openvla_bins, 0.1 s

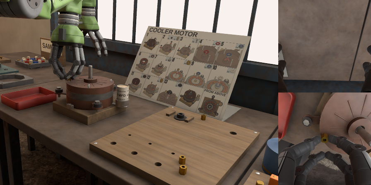R -223 -54 802, -7 99 13, 99 9 -10, 11, tips 18 -13 146, 18 14 148, -18 7 146, -18 -6 146. L -217 -171 1109, -6 95 30, -79 -23 57, 126, tips 19 86 139, 18 -86 139, -18 -86 139, -18 87 139. Base. Camera 307, 6 -95 -30

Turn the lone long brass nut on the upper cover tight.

128 125 127 128 125 127 27 128 126 128 128 129 128 128 129 128 128 127 128 128 128 128 128 128 128 255 128 128 128 128 128 128 128 128 128 128 128 128 128 128 128
